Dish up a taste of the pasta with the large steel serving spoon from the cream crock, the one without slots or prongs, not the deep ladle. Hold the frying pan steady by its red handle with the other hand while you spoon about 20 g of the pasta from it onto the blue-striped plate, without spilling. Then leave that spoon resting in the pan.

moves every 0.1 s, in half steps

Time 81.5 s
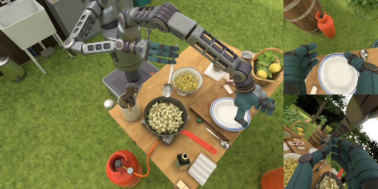C557 R526669422591495459465436431000t500486731i537512734m500511734r463511734e345695495 L641731348545584470421521442110t500571732i537432734m500432735r463432734e518621440

L560530498480482503500e557558511
L531512499487490500500e534538506
L508502499
hold
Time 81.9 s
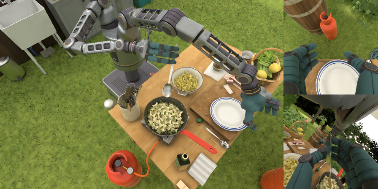C557 R526669422591495459465436431000t500486731i537512734m500511734r463511734e345695495 L649735347546582467427514433110t500571732i537432734m500432735r463432734e526628442

hold
L499498502
hold
L499498502
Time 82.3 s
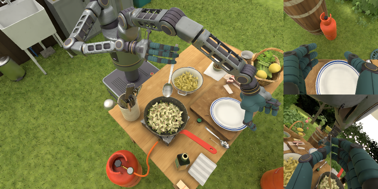C557 R527669422591495459465436431000t500486731i537512734m500511734r463511734e345695494 L649736347547582467427515433110t500571732i537432734m500432735r463432734e525627442

L497498500
hold
L499496502
hold
hold
